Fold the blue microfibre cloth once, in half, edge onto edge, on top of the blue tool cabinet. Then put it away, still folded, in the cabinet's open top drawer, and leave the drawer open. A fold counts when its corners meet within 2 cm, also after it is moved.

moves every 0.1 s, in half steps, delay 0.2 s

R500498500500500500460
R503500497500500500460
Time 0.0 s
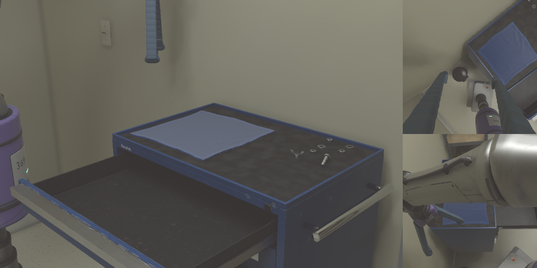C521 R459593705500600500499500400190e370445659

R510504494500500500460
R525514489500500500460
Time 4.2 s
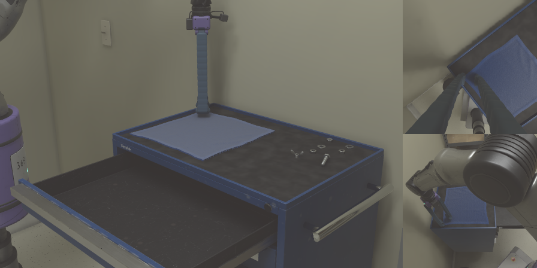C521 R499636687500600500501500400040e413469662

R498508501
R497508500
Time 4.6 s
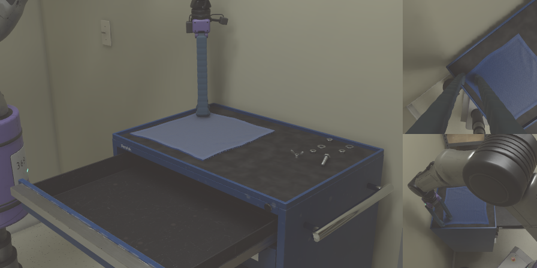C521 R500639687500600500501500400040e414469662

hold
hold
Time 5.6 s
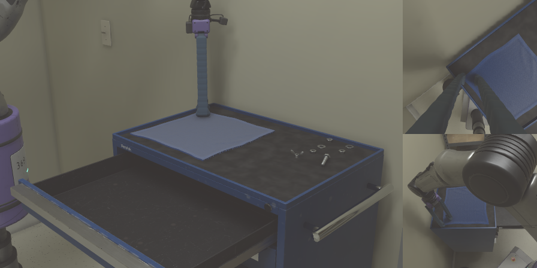C521 R500638687500600500501500400040e414469662

R498500489501500502490
R498502489501500502492
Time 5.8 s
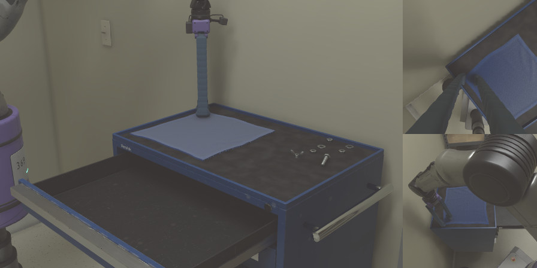C521 R500638686500600500502500400030e414469661

R498502489500500500490
R498500489500500500491
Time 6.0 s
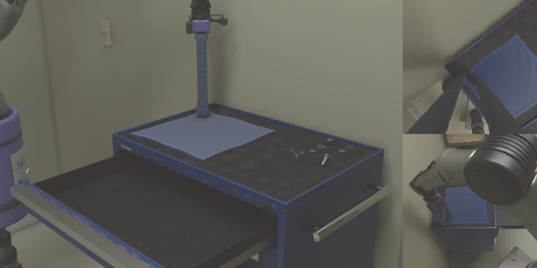C521 R500639685500600500502501400021e414469661

R498502489500500500491
R499502493500500500494
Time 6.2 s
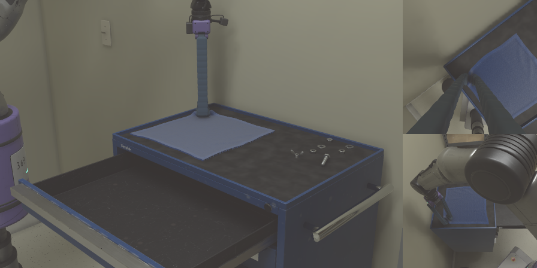C521 R499638684500600500502500400012e414469660

hold
hold
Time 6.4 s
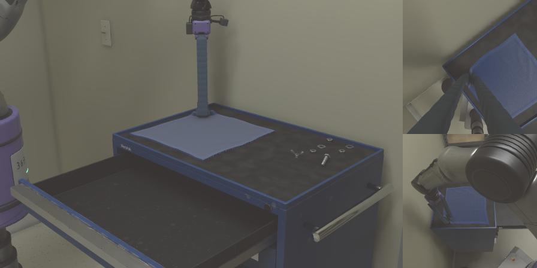C521 R499639683500600500502500400005e414469660

R499490496500504500500
R498476491500510500500
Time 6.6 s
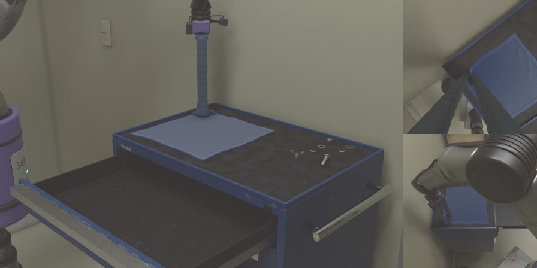C521 R499639683500600500502500400005e414469660

R496454483500520500500
R492436472500526500500
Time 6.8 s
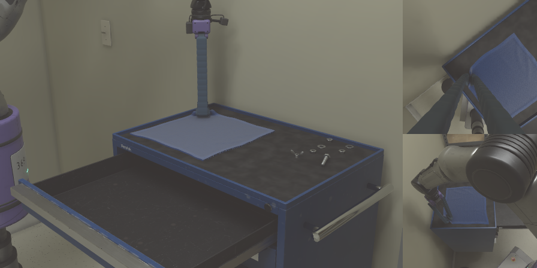C521 R499637682500600500498500400005e413468659

R486426462500532500500
R479428454500534500500
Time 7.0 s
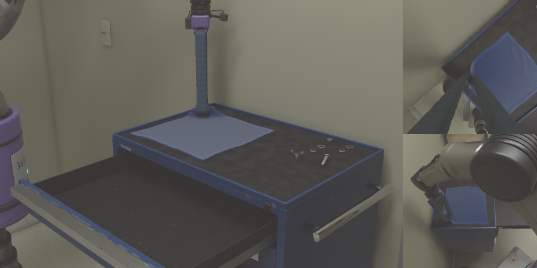C521 R499630679500600500489500401005e410465657

R473434447498536501500
R469440440498536501500
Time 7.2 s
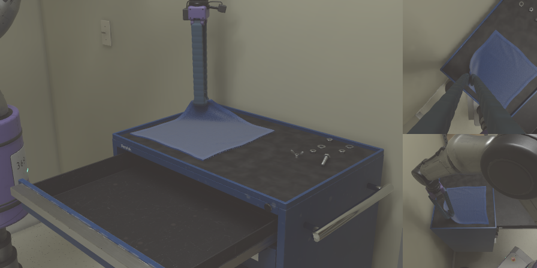C521 R497623674501600501476501403005e405461654

R464446436498536501500
R457452434498534501500
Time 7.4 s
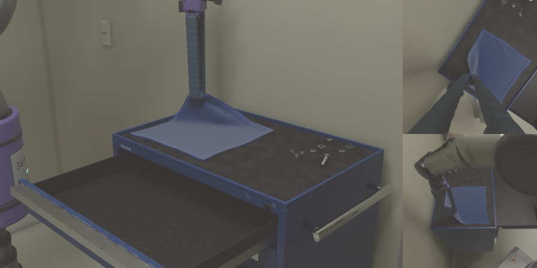C521 R494617668501600501463501407005e400457650

R446466438498534501500
R438484443497532503500
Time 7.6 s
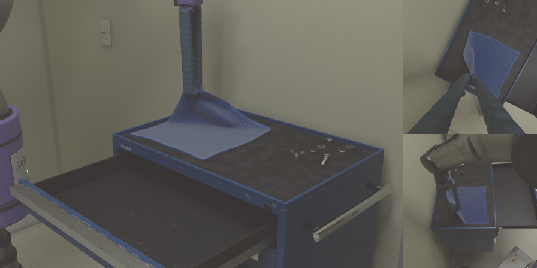C521 R490612661501600501451501413005e394453646

R429502451497532503500
R425518459498530504500
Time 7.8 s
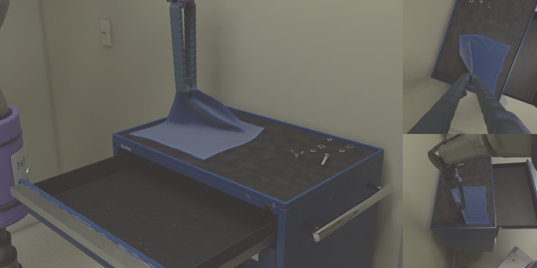C521 R483610654501600501441501419005e388450643

R426534463500530503500
R431544469498530501500
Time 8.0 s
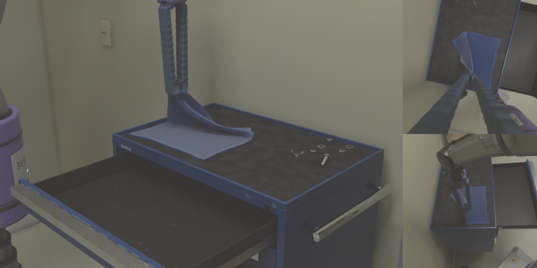C521 R477611651501600501434501425005e385449642

R438550477498528501500
R450550482498524501500
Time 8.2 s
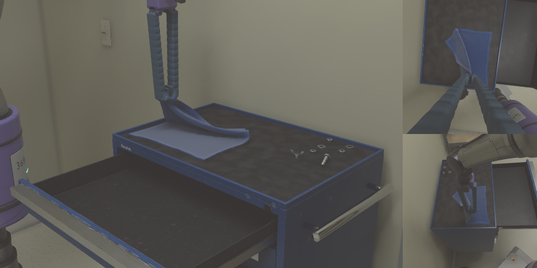C521 R468617646501600501424501435005e380446640

R465540487498518501500
R479526494497512503500
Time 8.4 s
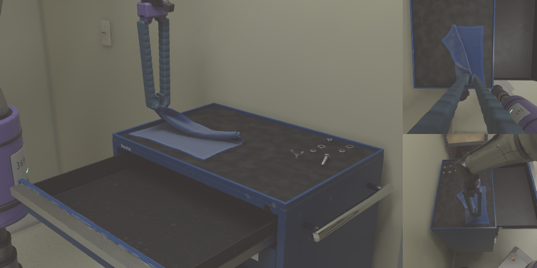C521 R462623644501600501419501442005e379446639

R489510499
hold
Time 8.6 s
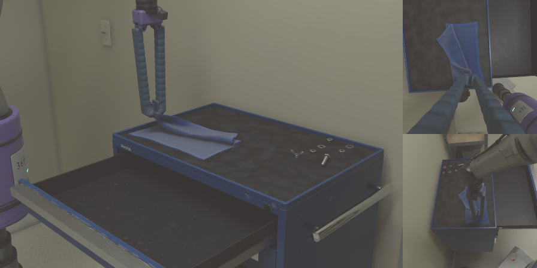C521 R460626644501600500416501446005e379446639

hold
hold
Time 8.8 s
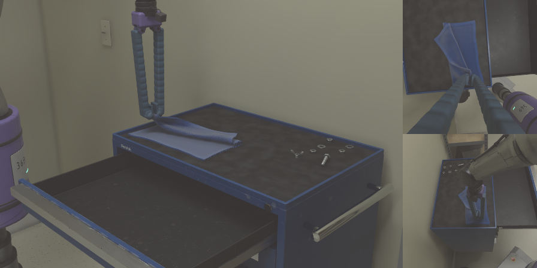C521 R460627644500600499416500446005e380447640

hold
R491502492500510500500
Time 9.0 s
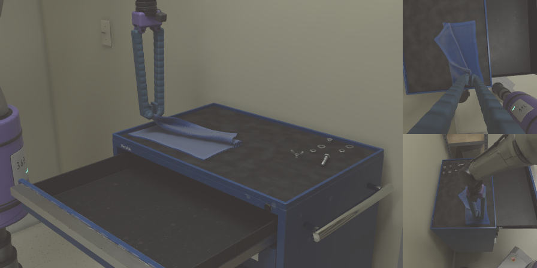C521 R460626644500600499416500446005e380447640

R483508486503520500500
R476518481503528500500
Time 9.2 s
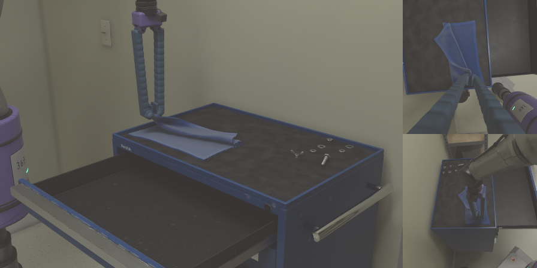C521 R459627643500600499414500449005e380446639

R475526480500532500500
R477526486498528501500
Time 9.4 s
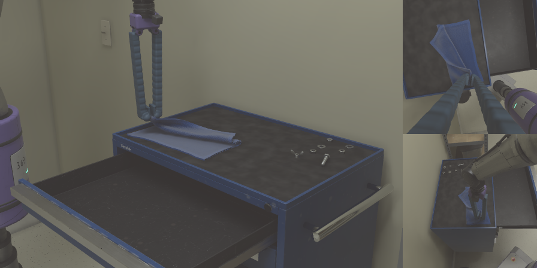C521 R457629641500600501410500457005e380446638

R487520490500520500500
R493510495500512500500
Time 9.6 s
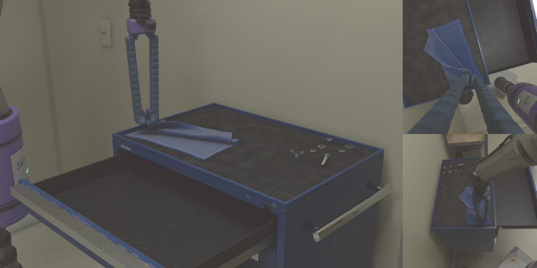C521 R455632640500600501406500466005e380447638

hold
hold
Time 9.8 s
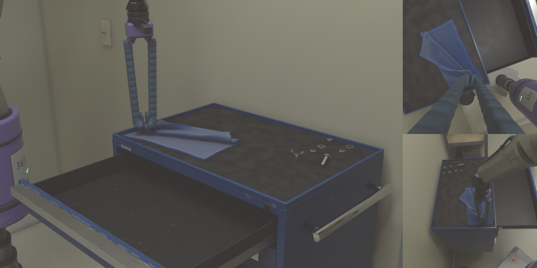C521 R454634639500600501404500472005e381447637

hold
R496498495
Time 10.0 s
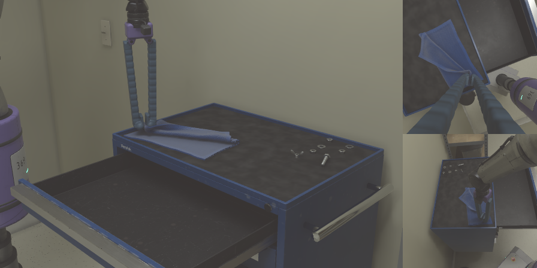C521 R454634639500600501404500473005e381447637

R493498492
R491498492
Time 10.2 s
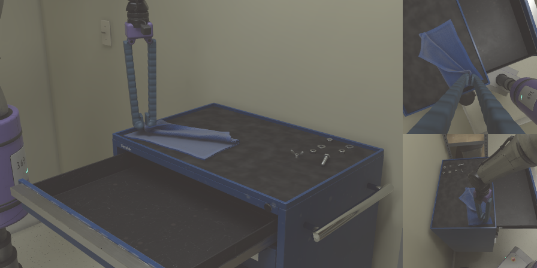C521 R453634639500600501404500473005e381447637

R492496494
hold
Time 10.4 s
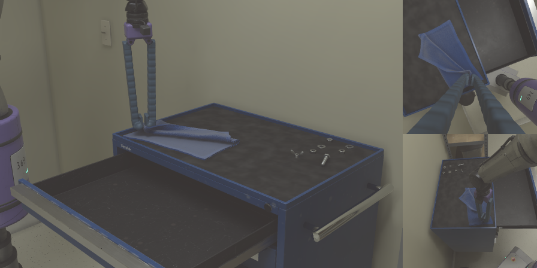C521 R453634638500600501404500472005e381447637

R499498498500500500540
R499498498500500500540
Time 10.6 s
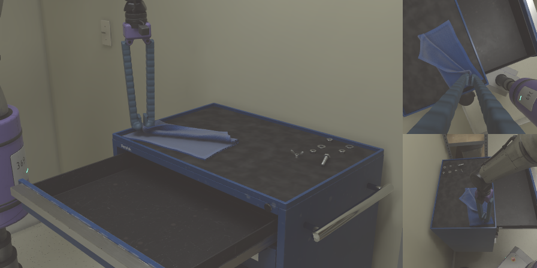C521 R452634637500600501404500472005e380447636

R497498500500500500540
R498496501499500498531
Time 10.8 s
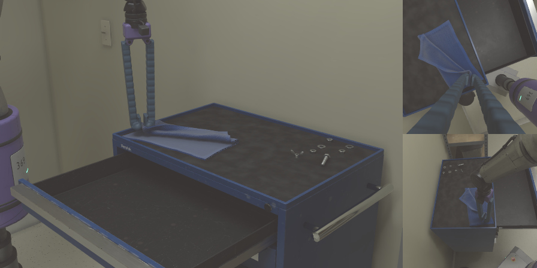C521 R452634637500600501404500472028e380447636

hold
R500486500
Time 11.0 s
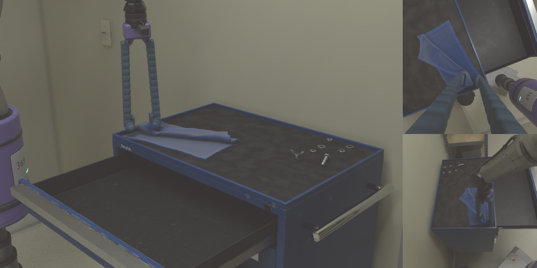C521 R452634637500600501404500472059e380447637

R499472498
R500446500500498500500
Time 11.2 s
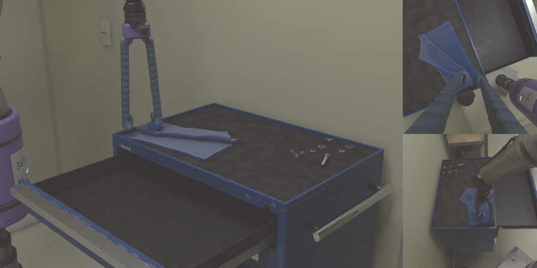C521 R452633637500600500404500472059e379446637

R508432501500496500500
R544440499498488501497
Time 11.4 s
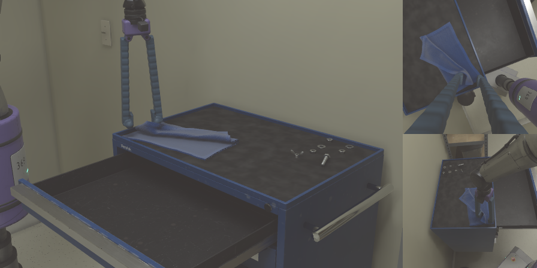C521 R452628637501600500404501472059e375445637

R580464497498480501494
R605492499500474503500
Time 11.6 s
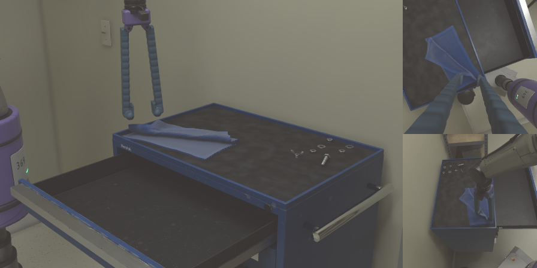C521 R454622637501600500405501470059e373444637

R609504498500472500497
R609510498500470497500
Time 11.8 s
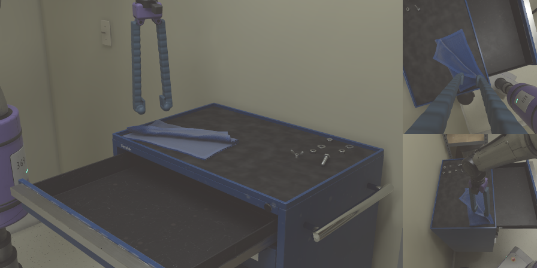C521 R464620637500600500407500462053e377445637

R609510498500468497496
R611510497500470497500
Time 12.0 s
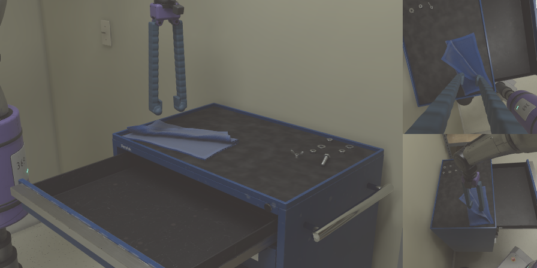C521 R479621637499600500414499450050e391452637

R611510497502470496497
R608508500500470494500
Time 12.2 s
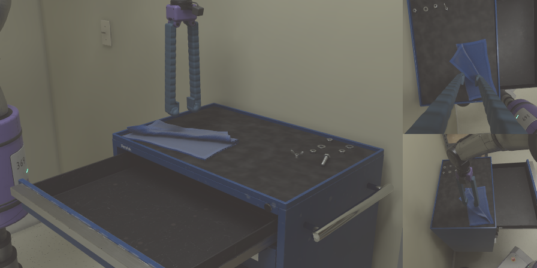C521 R491622637498600500420498440046e401457637

R607508498500470494497
R598508500499472496500
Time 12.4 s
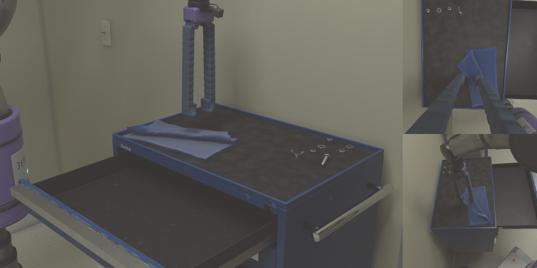C521 R500623636498600500425499433043e405460636

R584506499499476496500
R558502500500484494500
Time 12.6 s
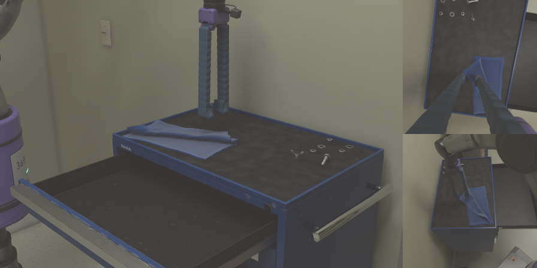C521 R513625636498600500435499424040e418470636

R534500500500490494500
R514498498
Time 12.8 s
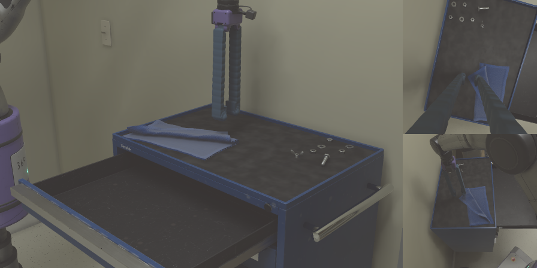C521 R520626636498600500440499420040e423474636

hold
hold
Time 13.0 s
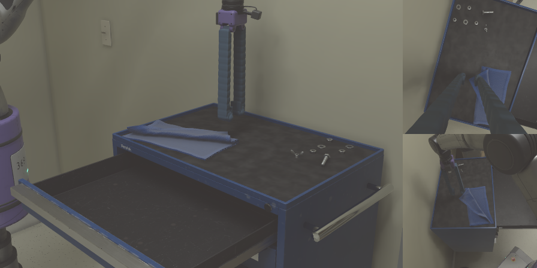C521 R522626636499600500442500419040e424475636

hold
hold
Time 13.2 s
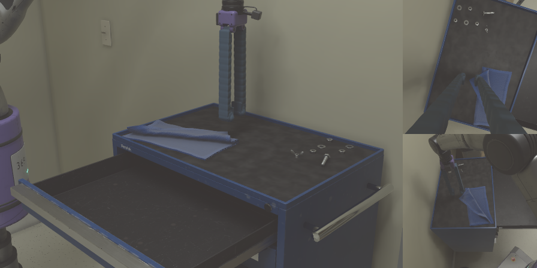C521 R523626636500600500442500419040e423475636

R490504498500500500497
R483512496498500501491
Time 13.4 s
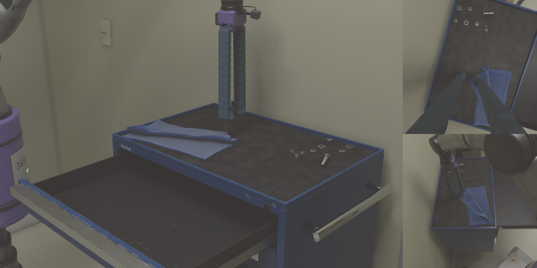C521 R522626636500600500442500419040e423474636

R471526494498502501500
R464538492498502501500
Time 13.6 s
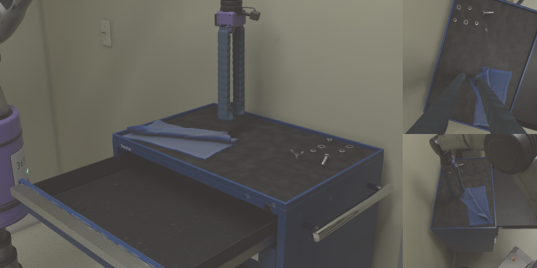C521 R521627636500600500442500419031e423474636

R468542493
R480536496498500501500
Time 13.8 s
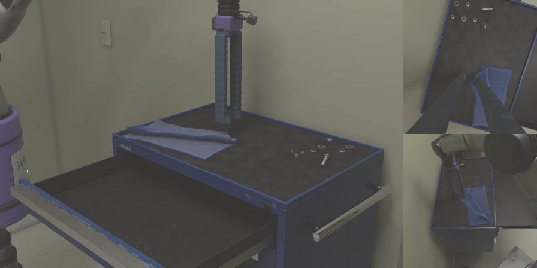C521 R517632635499600499441499419031e422474636

R490528498
R496518498
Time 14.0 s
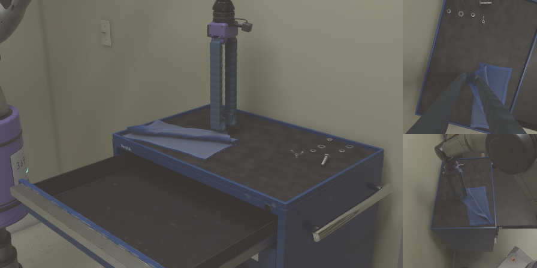C521 R515636635499600499441499419031e423474636

hold
R498504501500500500497
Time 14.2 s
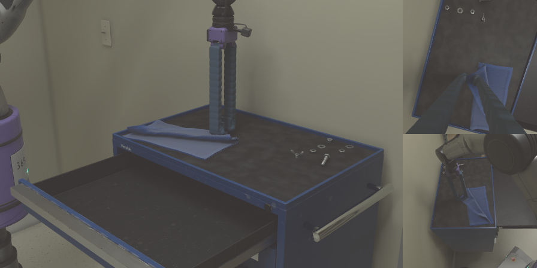C521 R515638634499600498441498419031e423475636

hold
hold
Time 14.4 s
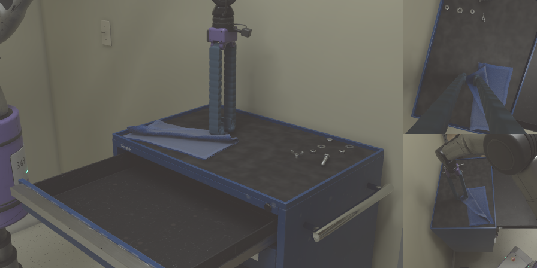C521 R515638634499600498441497419029e424475636

hold
hold
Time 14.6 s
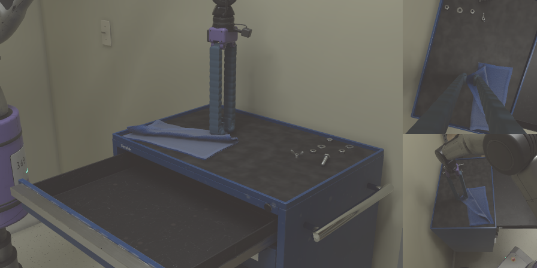C521 R515638634498600498441497419029e424475636

R498506501497500503500
R498508501494500505500
R499506498494500505500
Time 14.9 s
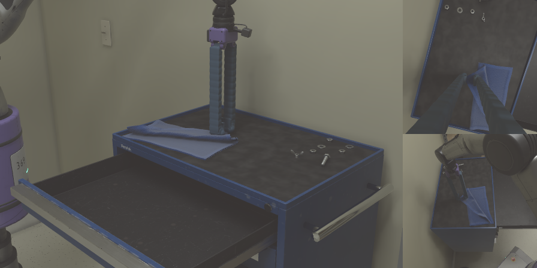C521 R515638634498600498441497419029e424475636

R496506495497500503496
R493506492
